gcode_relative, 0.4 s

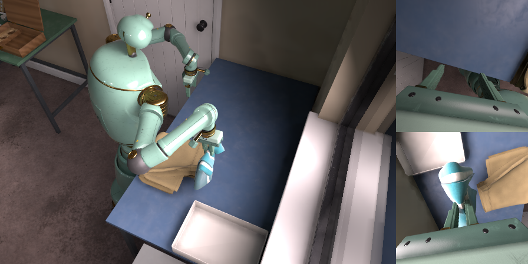R 174 -524 308, 6 -8 -100, -59 80 -10, 15. L 367 -19 150, 0 -1 -100, -76 -65 0, 81. Base. Camera -230 -1150 1338, 31 55 -77, 87 -49 0

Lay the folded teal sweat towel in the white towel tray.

T1 G91 G1 X0.0 Y0.0 Z0.0 A0.0 B0.0 C0.0 S11.7
M100 (base) -4.5 -3.2 0.1
